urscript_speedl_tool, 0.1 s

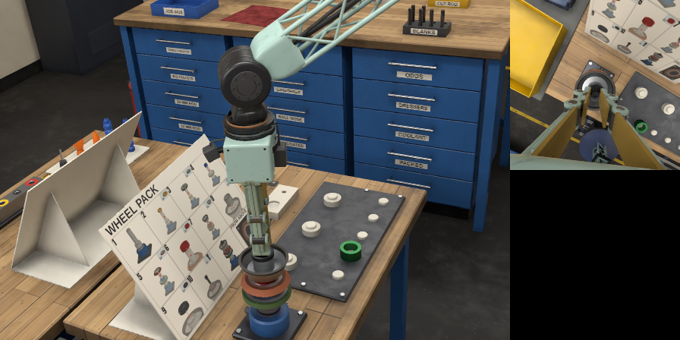R -55 759 1032, 0 100 0, 10 0 100, 20. Camera 977, -5 50 86, 100 9 0

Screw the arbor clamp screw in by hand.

speedl(in_tool([0.000, 0.000, 0.000, 0.00, 0.00, 0.00]), a=5)
rq_move(246)
